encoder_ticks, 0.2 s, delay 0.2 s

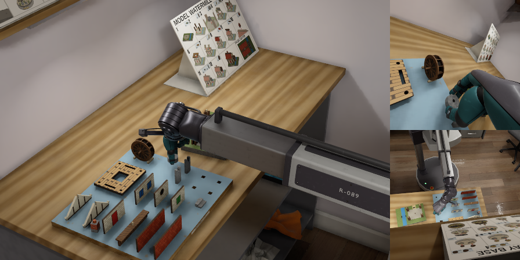R joints 17 92 210 -32 -73 64, 751 -305 911, 0 1 -100, 24 -97 -1, 24, tips 15 27 122, 24 65 123, 6 67 123, -8 28 65, -17 31 56. Torso joints 592. Base. Camera 336 1049 1954, 20 -80 -56, -97 -24 -2
2242,3091,210,1682,1212,2771,24,15,27,122,24,65,123,6,67,123,-8,28,65,-17,31,56,592,0,0,2048

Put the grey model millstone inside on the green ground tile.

2285,3126,197,1735,1251,2626,9,17,46,116,22,53,120,6,58,120,-8,28,63,-16,31,57,592,0,0,2048
